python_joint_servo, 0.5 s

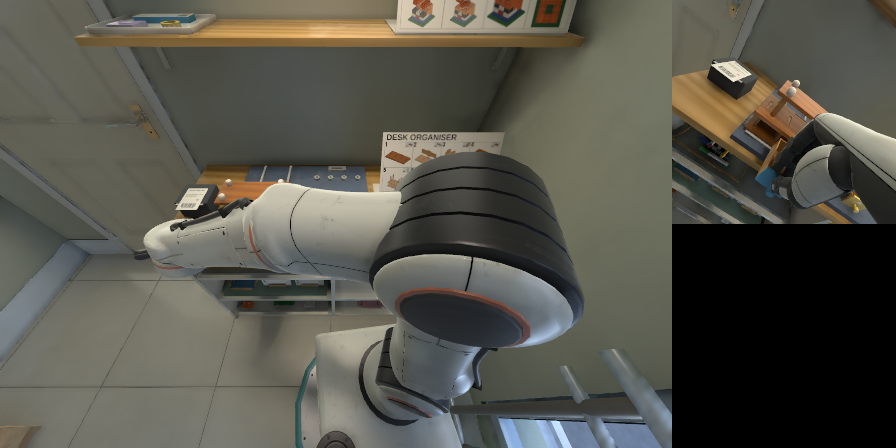R joints -62 4 119 -70 63 83, 421 380 98, 10 -3 -99, 99 -11 11, 0, tips 21 55 177, 33 77 179, 9 76 178, -14 60 80, -31 59 72. Torso joints 393. Base. Camera 17 148 655, 64 -8 -77, -12 -99 0
arm.servo_j([-1.087, 0.068, 2.077, -1.220, 1.093, 1.456])
arm.gripper.move(0.000)
arm.move_thumb(0.021, 0.055, 0.177)
arm.move_index(0.033, 0.077, 0.179)
arm.move_middle(0.009, 0.076, 0.178)
arm.move_ring(-0.014, 0.060, 0.080)
arm.move_little(-0.031, 0.059, 0.072)
torso.move(0.393)
base.move(0.000, 0.000, 0.000)

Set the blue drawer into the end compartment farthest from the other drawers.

arm.servo_j([-1.112, 0.220, 1.922, -1.217, 1.102, 1.470])
arm.move_thumb(0.021, 0.067, 0.173)
arm.move_index(0.032, 0.070, 0.176)
arm.move_middle(0.008, 0.070, 0.176)
arm.move_ring(-0.015, 0.061, 0.079)
arm.move_little(-0.030, 0.059, 0.072)
